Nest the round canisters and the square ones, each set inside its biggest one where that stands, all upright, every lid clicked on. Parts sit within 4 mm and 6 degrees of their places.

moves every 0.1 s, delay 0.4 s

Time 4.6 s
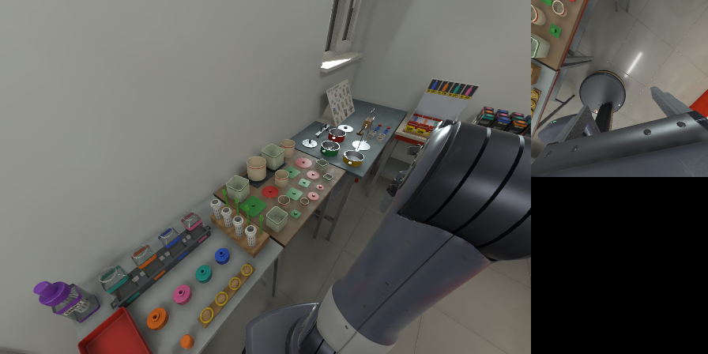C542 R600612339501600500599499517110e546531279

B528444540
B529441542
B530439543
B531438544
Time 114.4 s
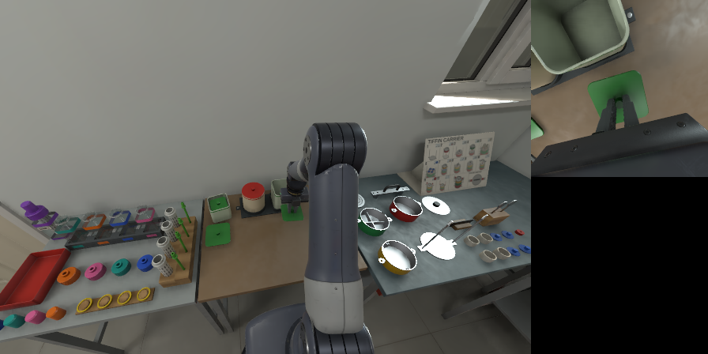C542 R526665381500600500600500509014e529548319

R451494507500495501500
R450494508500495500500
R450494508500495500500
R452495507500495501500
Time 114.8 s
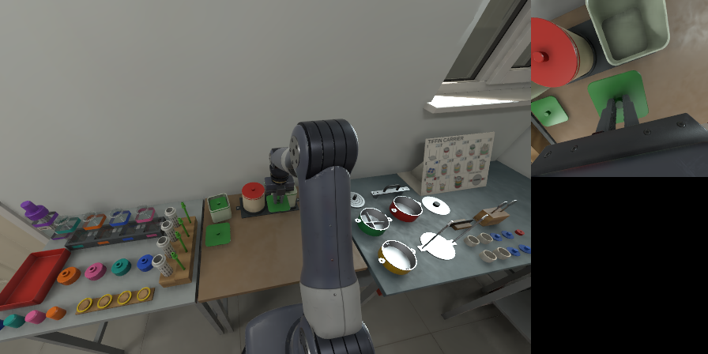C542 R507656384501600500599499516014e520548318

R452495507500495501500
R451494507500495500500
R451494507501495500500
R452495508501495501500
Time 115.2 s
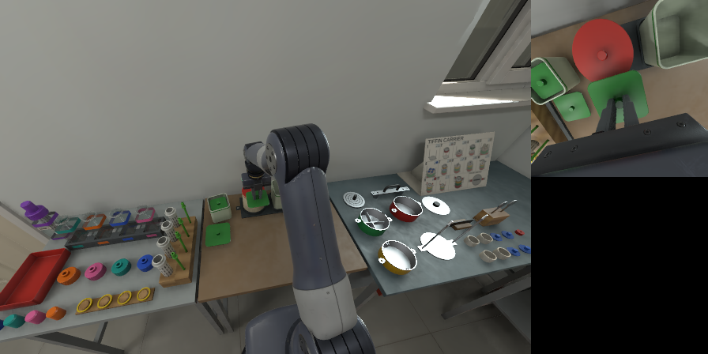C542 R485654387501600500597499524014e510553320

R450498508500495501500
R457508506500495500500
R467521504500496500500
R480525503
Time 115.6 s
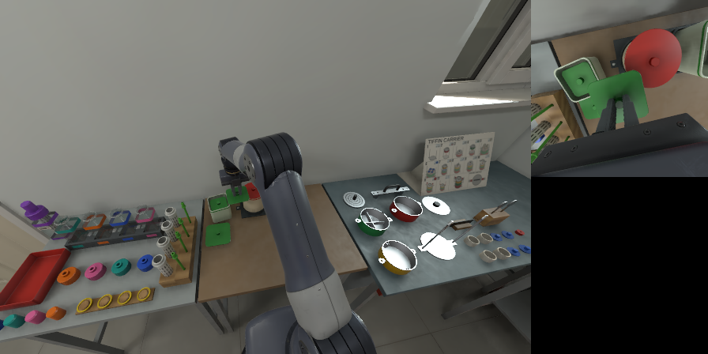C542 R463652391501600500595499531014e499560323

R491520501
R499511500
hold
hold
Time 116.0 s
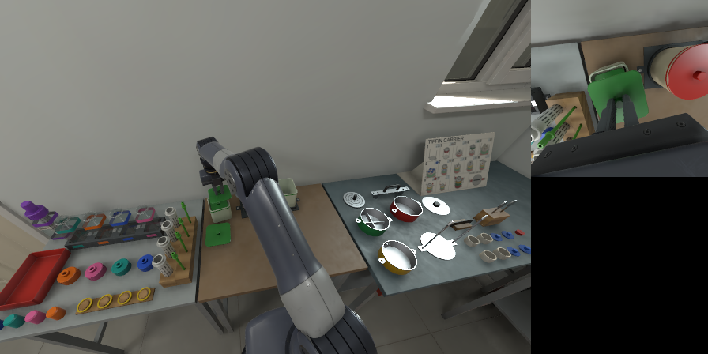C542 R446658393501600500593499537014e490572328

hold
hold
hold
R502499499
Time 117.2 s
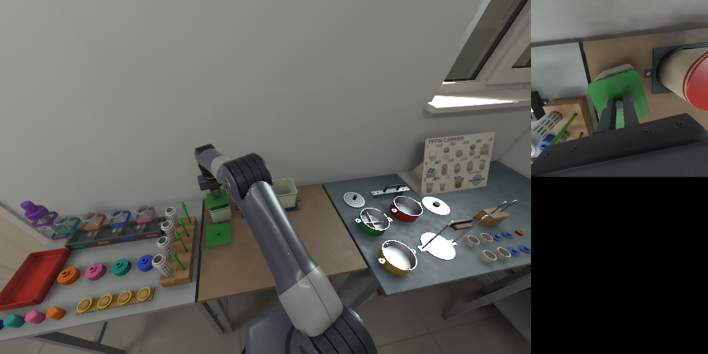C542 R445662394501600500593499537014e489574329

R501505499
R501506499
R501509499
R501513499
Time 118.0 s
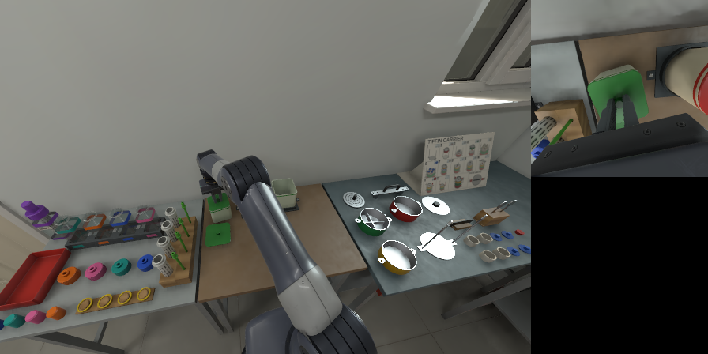C542 R444669394501600500593499537014e488577330

R501507499500500500500
R501496499
R501476499
R501453500
R503442500
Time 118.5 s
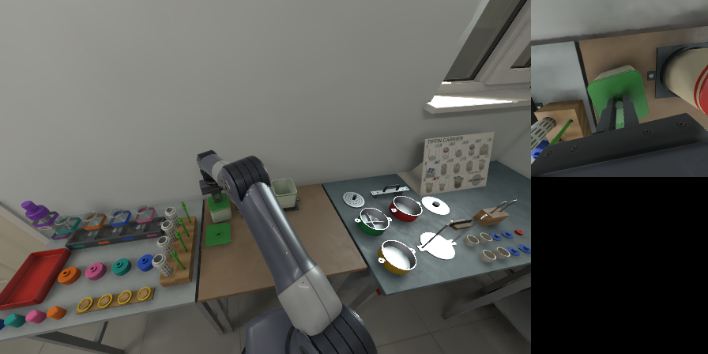C542 R444669394500600501593499537014e488576330

R507443500
R517448503500501500500
R529456506500502500500
R541471509500503500500
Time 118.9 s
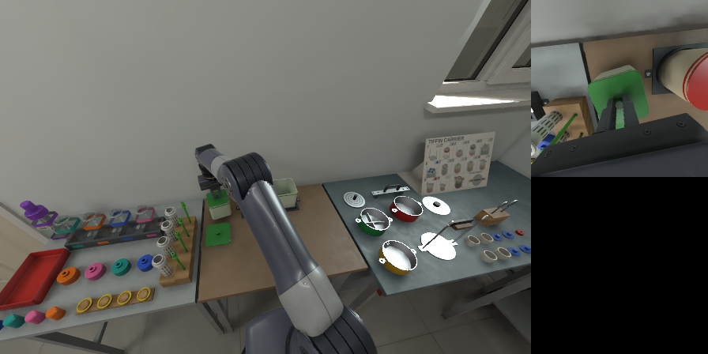C542 R445656394500600501593499537014e491570326

R548483511500503500500
R553492512500504500500
R554496512500504500500
R554498512500504500500
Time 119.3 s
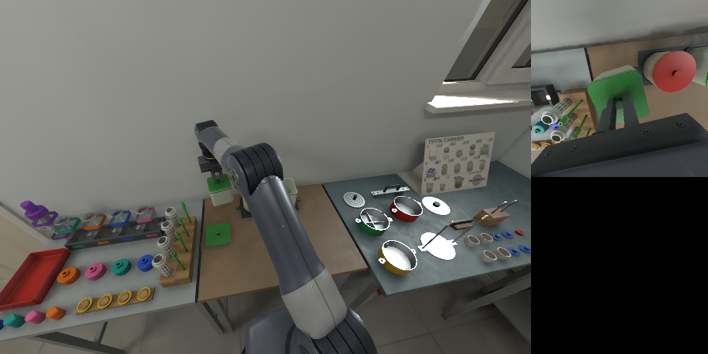C542 R454635396500600501594499535014e498562324

R553498512500504500500
R554499512500503500500
R553498512500503500500
R553498512500504500500
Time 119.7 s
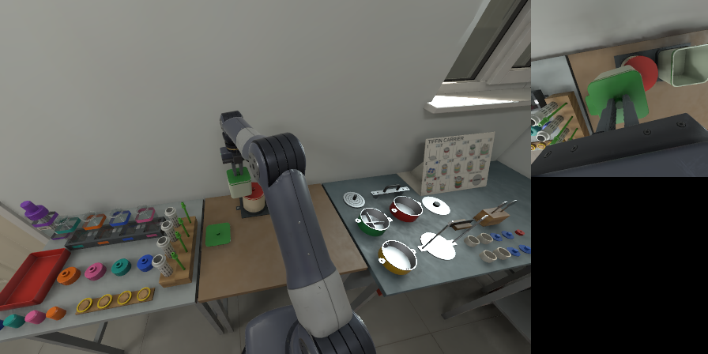C542 R476633402500600500595500530014e509557325

R552498511500504499500
R549500511500503499500
R542502510500503500500
R528506506
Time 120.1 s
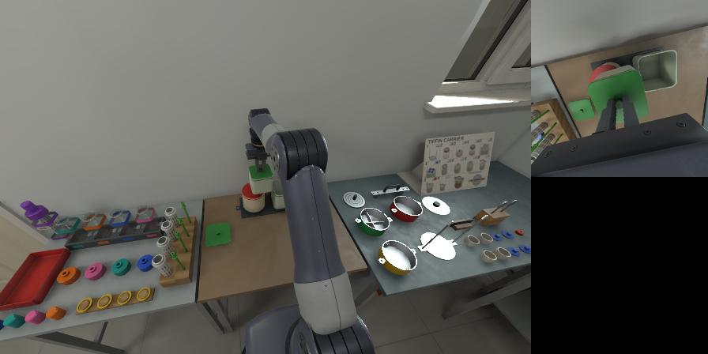C542 R500633407500600500597500524014e520556327

R516508503501501500500
R506505500
hold
hold
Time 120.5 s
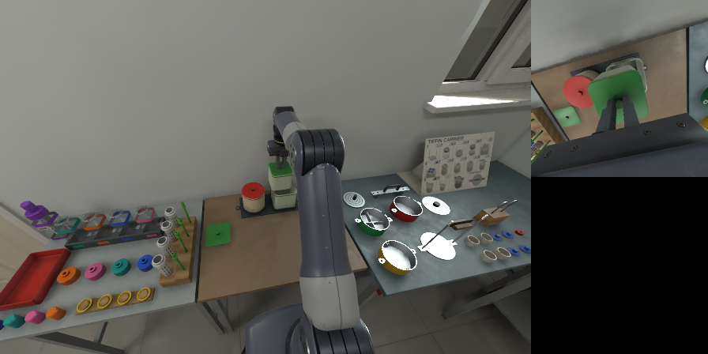C542 R519634412500600500598500520014e527558330

hold
hold
hold
R499499499
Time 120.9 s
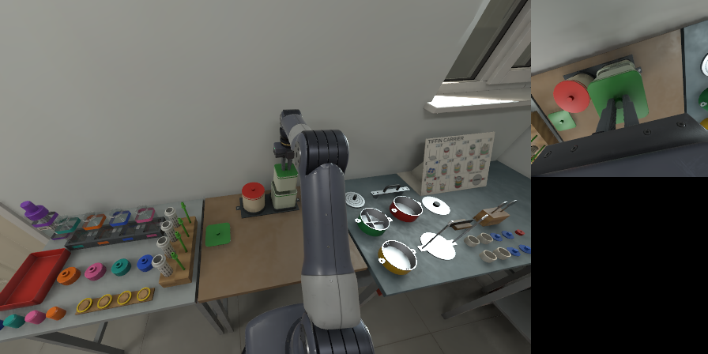C542 R522636413500600500598500519014e528559330

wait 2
R500498499
hold
R500499499500500500505
R501504499
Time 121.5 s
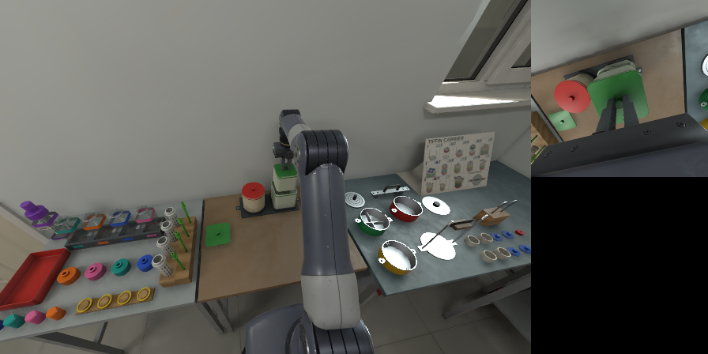C542 R521636413500600500598500519014e528559330

R501511498500501500500
R501522498
R500530499
R500535499
R500535499
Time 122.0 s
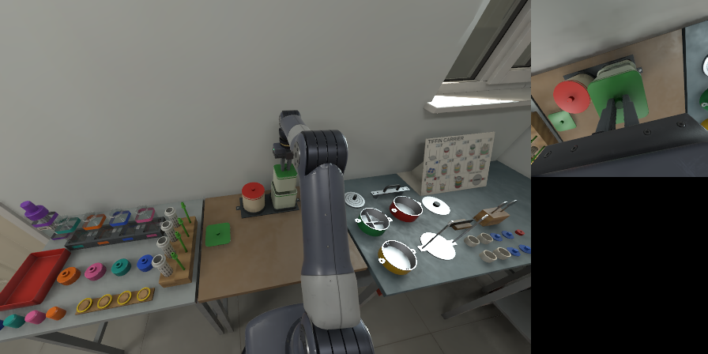C542 R521639413500600500598500519015e528559331

R501531499
R501526498
R501520499
R500515499
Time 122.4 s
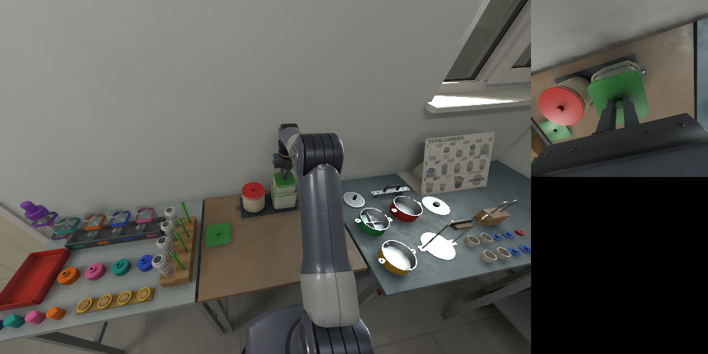C542 R521654413500600500598500519015e527564335

R500510499
R500505499
R501501499
hold
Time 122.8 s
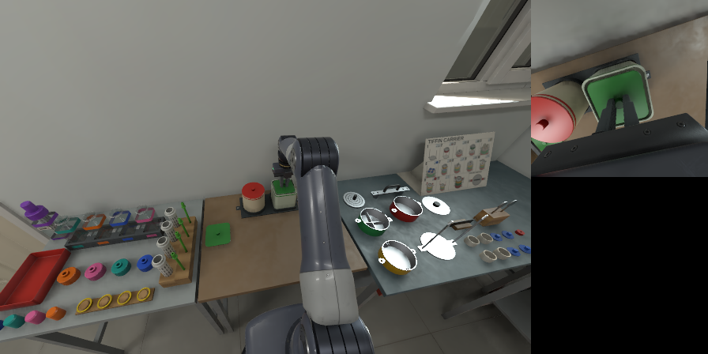C542 R521664413500600500598500519015e527567337

hold
hold
R500499499500500500515
hold
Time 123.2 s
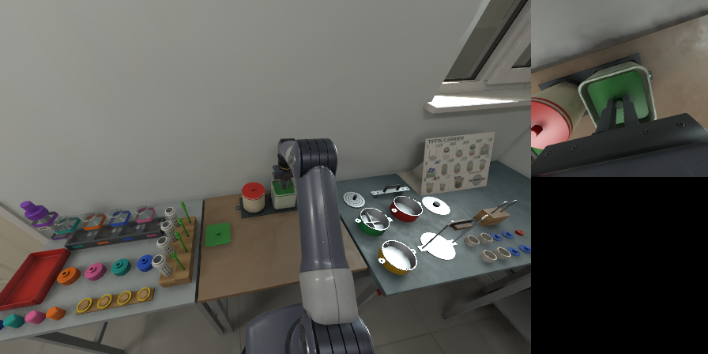C542 R521666413500600500598500519015e527568338

hold
hold
hold
hold
hold
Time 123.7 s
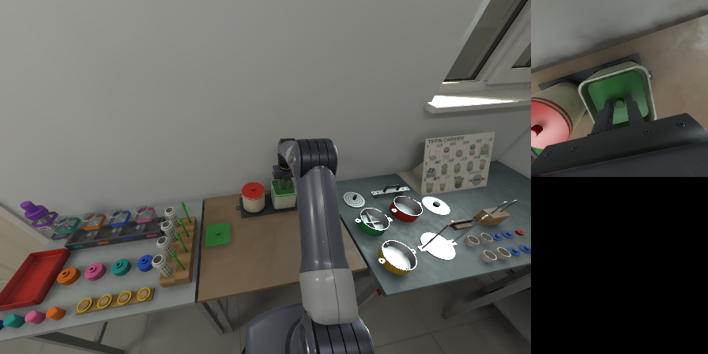C542 R521666413500600500598500519030e527568338

hold
R500492499
R500483499
R499469499
R496461496
R482469487
R468486478
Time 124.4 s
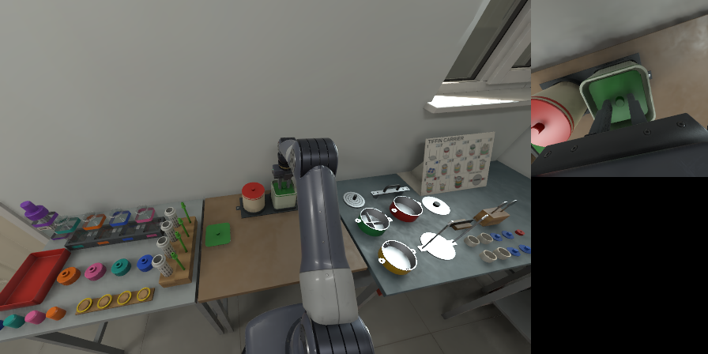C542 R521662413500600500598500519030e527567337

R460500473
R459508472
R459511472
R460511473
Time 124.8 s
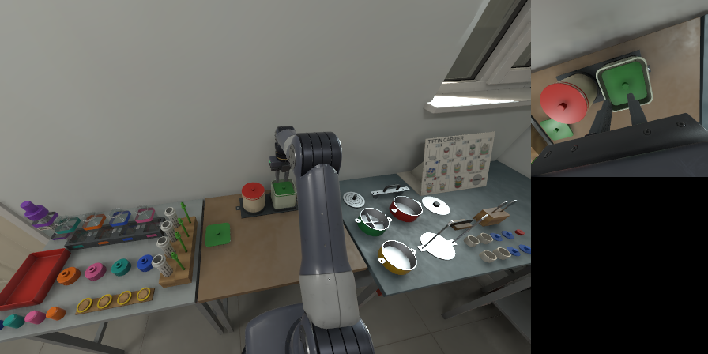C542 R514651408500600500598499519030e524559330

R459511472
R459511472
R459511472
R459511473
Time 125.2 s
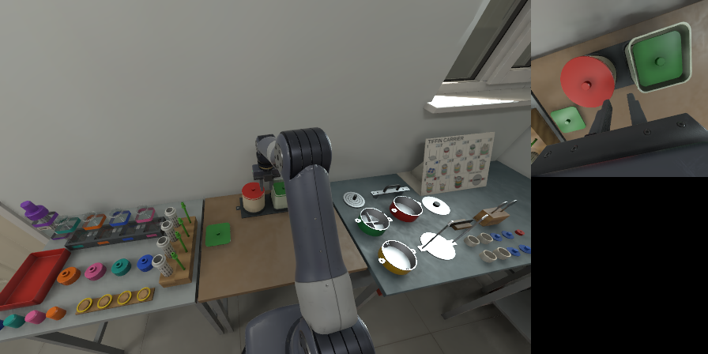C542 R495655396501600500598499519030e516555325

R458511473
R459511472499500500500
R460511472
R461513473
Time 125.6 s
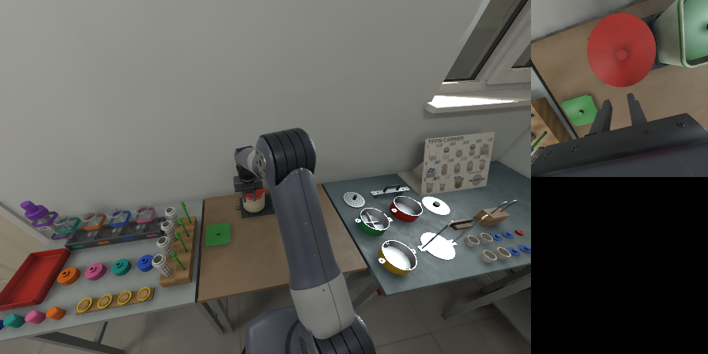C542 R477660384501600501598499519030e506554321

R462518475
R465524477
R474530482
R485531489
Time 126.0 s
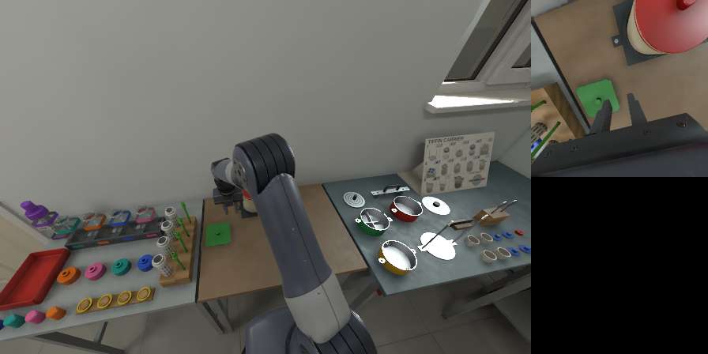C542 R459666372501600500598499519030e496556317

R494525495
R499516498
R501507500
hold
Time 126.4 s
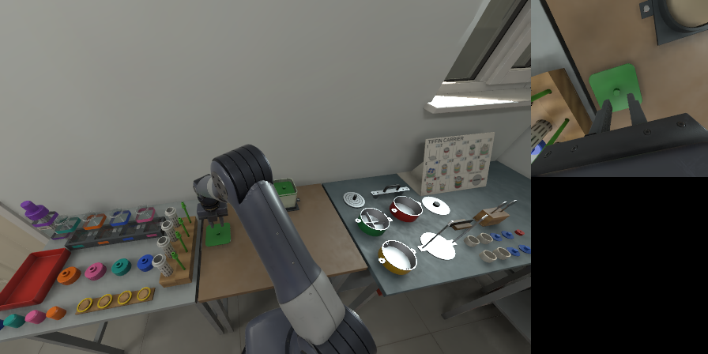C542 R447679365501600500598499519030e487563318

hold
hold
hold
hold
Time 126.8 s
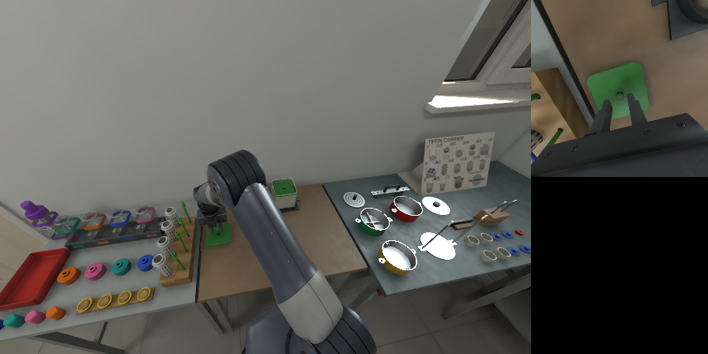C542 R446683365501600500598499519030e485566319

R502499500
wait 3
R501506499
R501513499
R501514499
R501510500
R501505499
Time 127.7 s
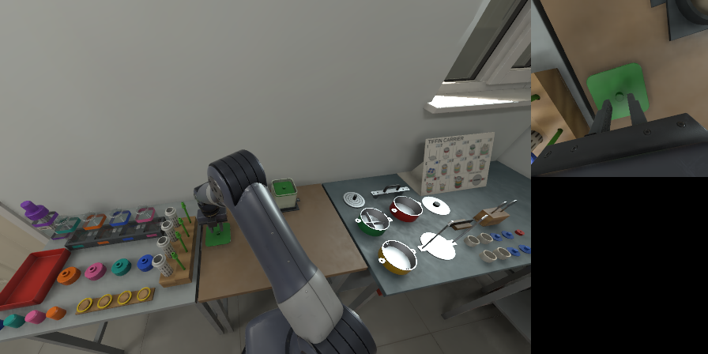C542 R446684365501600500598500519030e485566320

hold
hold
hold
R502499500500500500477
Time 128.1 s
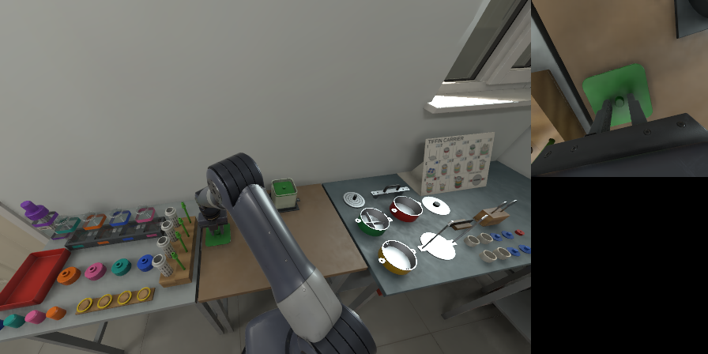C542 R446689365501600500598499519030e484569321

hold
hold
hold
hold
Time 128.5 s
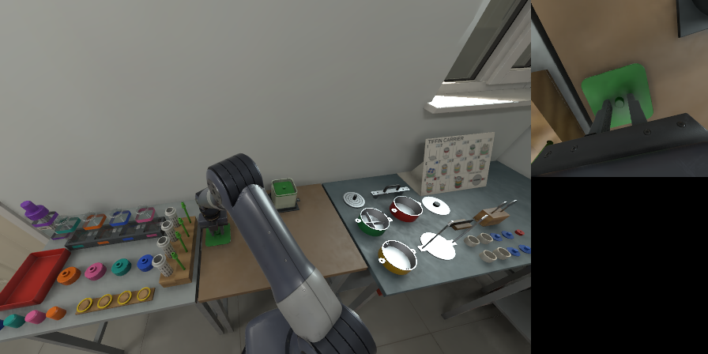C542 R446689365501600500598499519026e484569321

hold
R501498499
R501491499
R501482499
R501468499
R501457500
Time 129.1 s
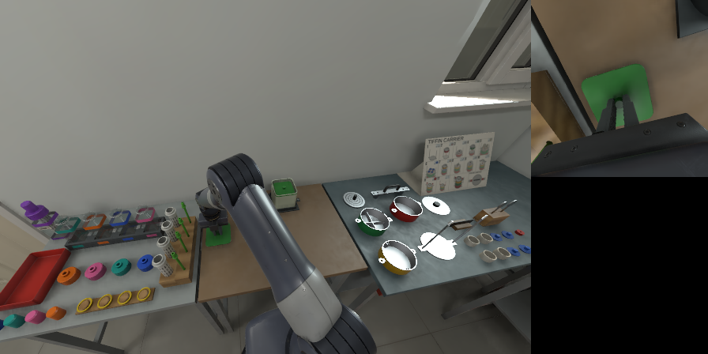C542 R447689365501600500598499519014e484569321

R505451502
R511452506
R522458513
R532467519
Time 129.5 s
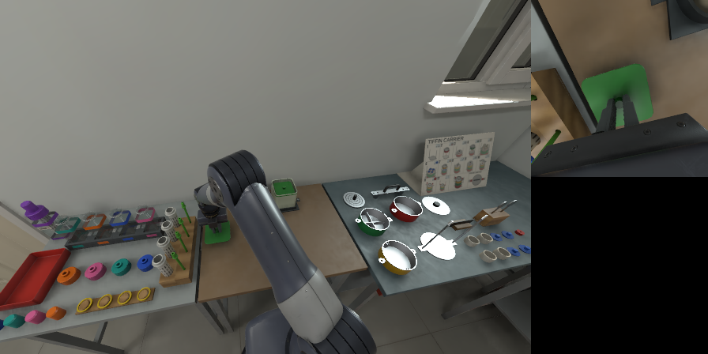C542 R447679365501600500598499519014e488562317

R539478523
R542487526
R543493527
R544495527
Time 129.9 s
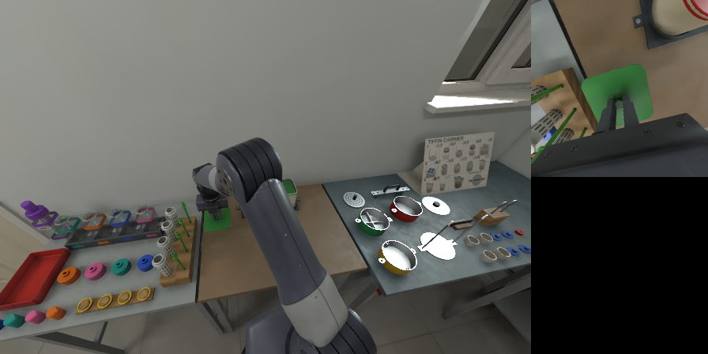C542 R453660369501600500598499519014e497553314

R544496526501500500500
R544496526
R544495527
R545495527
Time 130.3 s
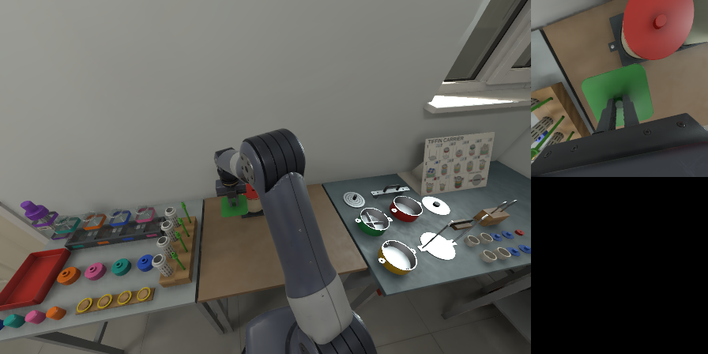C542 R471655380501600499598500519014e506552318

R544496527
R543496527
R543496527
R543496526
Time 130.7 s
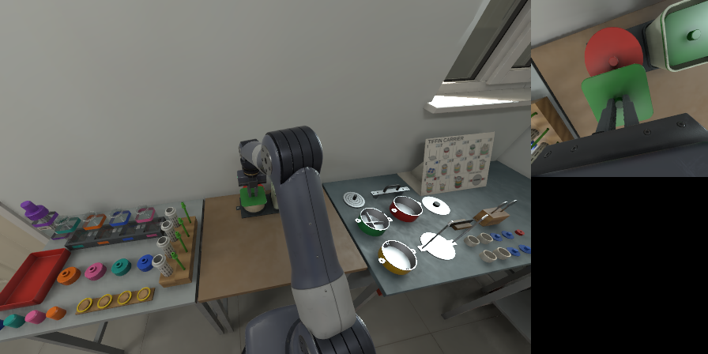C542 R491653393500600500598500519014e515554323

R540500524
R533504520
R521508512
R509510505
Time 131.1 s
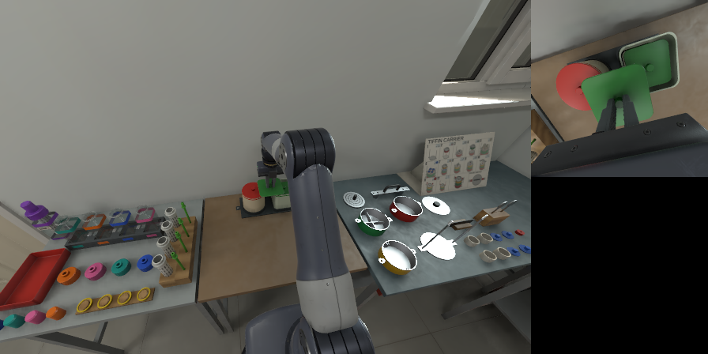C542 R509652405500600500598500519014e523559330

R502506501
hold
hold
hold
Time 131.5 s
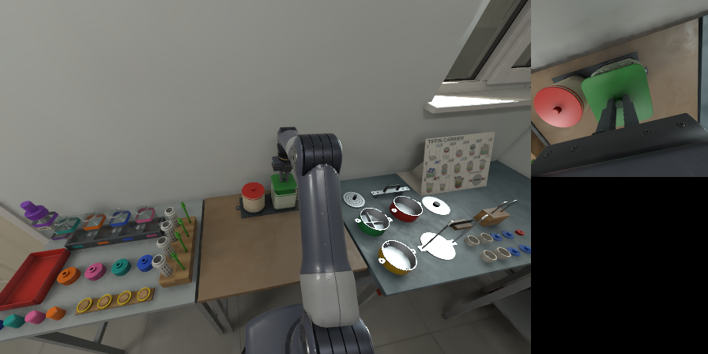C542 R521654412501600500598500519014e527564335

hold
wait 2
R500500498
hold
R500499499
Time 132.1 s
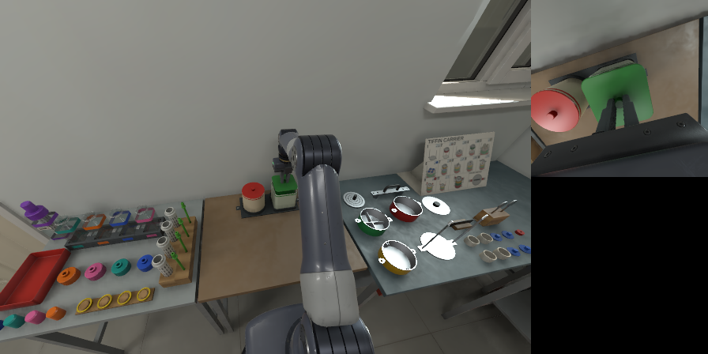C542 R521655413501600500598499519014e527564335

hold
R501502500
R501509500
R501512499
R500510499
R500507499
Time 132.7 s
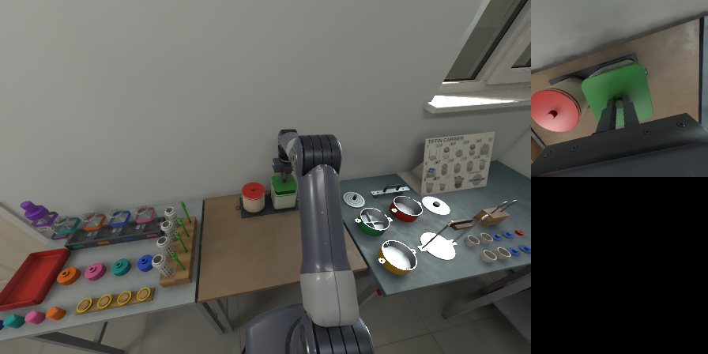C542 R521656412501600500598499519014e527564335

R500506499
R501506499
R501507499
R501511499
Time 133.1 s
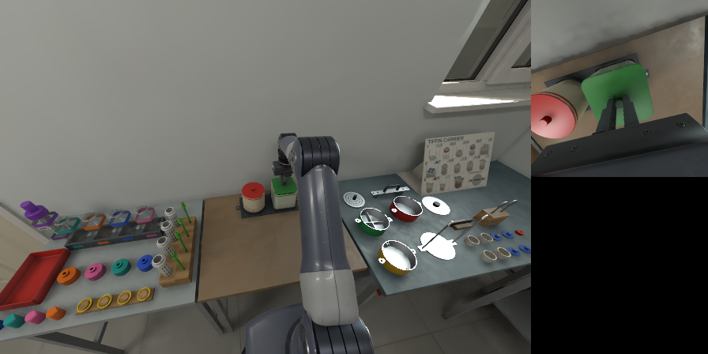C542 R521661413501600500598499519014e527566336

R501515499
R501517499
hold
R500510499
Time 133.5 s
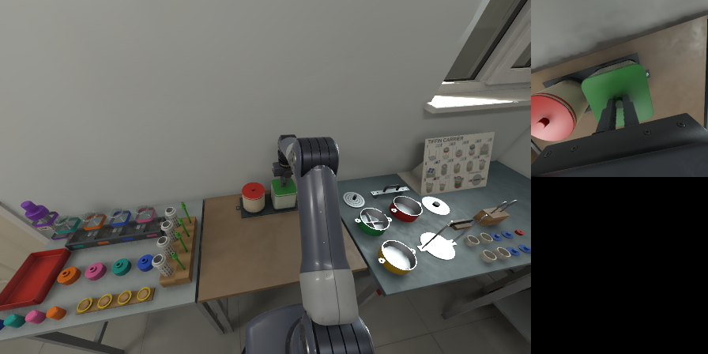C542 R521662413501600500598499519014e527567337

R500503499
R500499499
hold
R501498499
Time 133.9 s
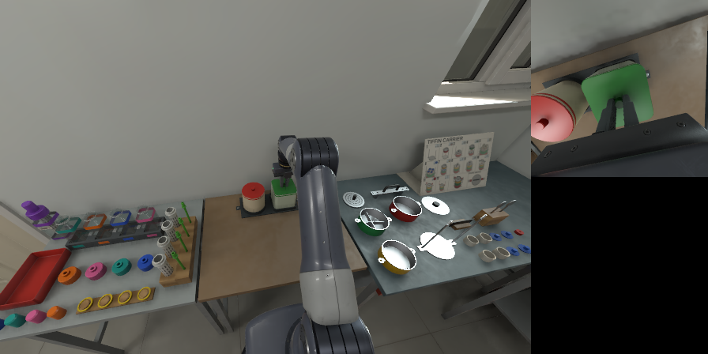C542 R521662413501600501598499519014e527567338

hold
hold
R500499499500500500515
hold
hold
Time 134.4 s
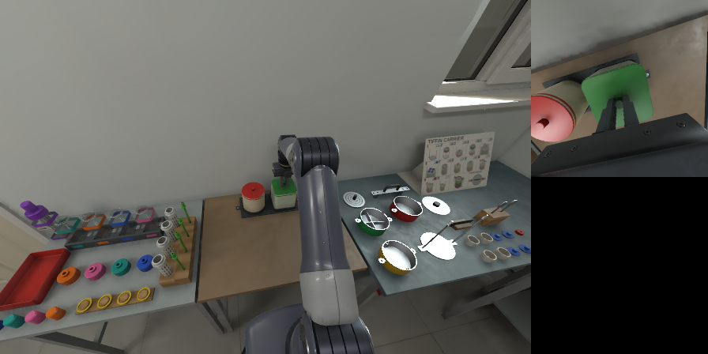C542 R521662413501600500598499519014e527566337

R501499499
hold
hold
hold
hold
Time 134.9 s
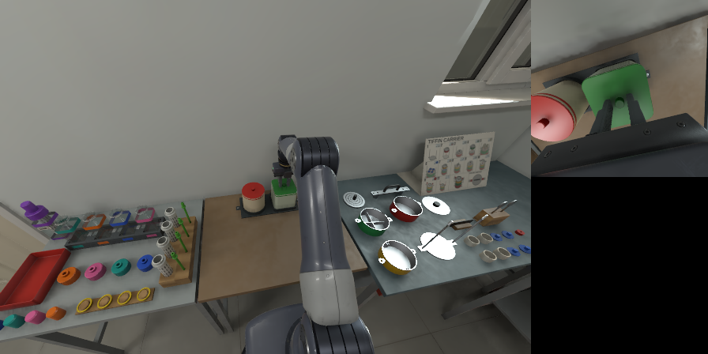C542 R521662413501600500598499519029e527566337

R500492499500500500520
R500483499
R501469496
R502460491
R504458481
R506462470
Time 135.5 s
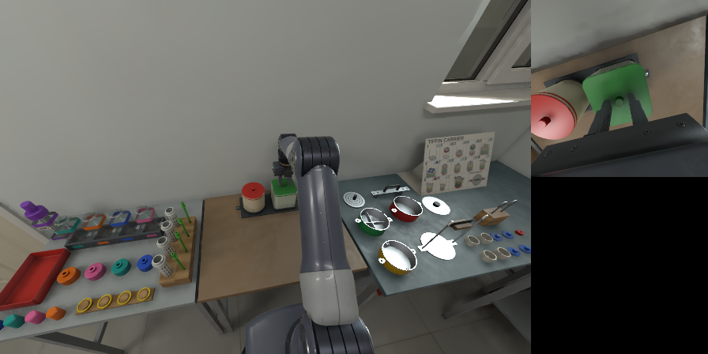C542 R521658413501600500598499519041e527565336

R508470460
R509479454
R508487456
R508492460
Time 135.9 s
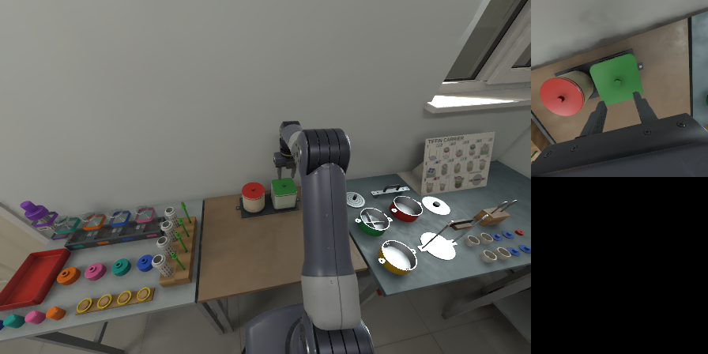C542 R523641405501600500598499519049e529554326

R506495471
R504497482
R502498492
hold
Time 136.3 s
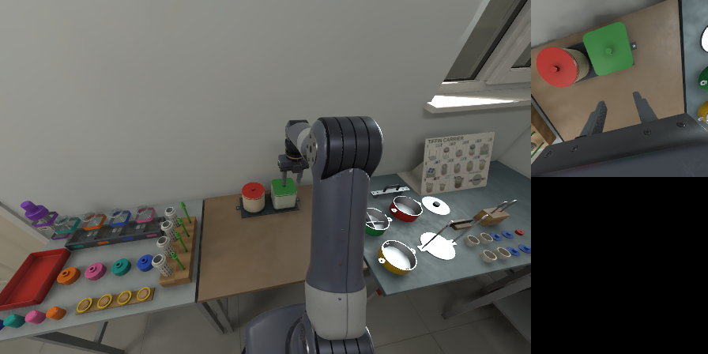C542 R526635387501600500598499519049e530541310

hold
hold
R500500499
hold
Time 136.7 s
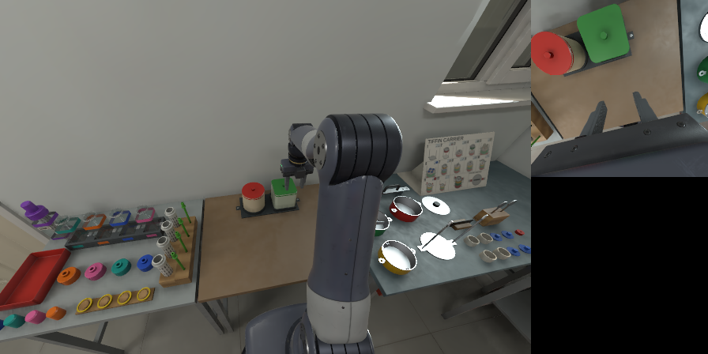C542 R527634382501600500598499519049e531539306

hold
hold
hold
hold
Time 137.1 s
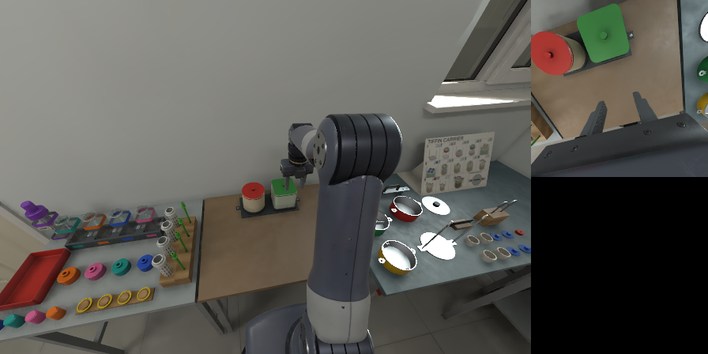C542 R527634382501600500598499519049e531539306

hold
hold
hold
hold
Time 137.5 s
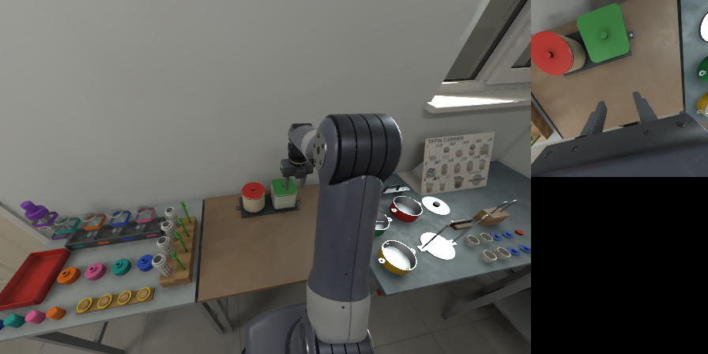C542 R527634382501600500598499519049e531539306

done
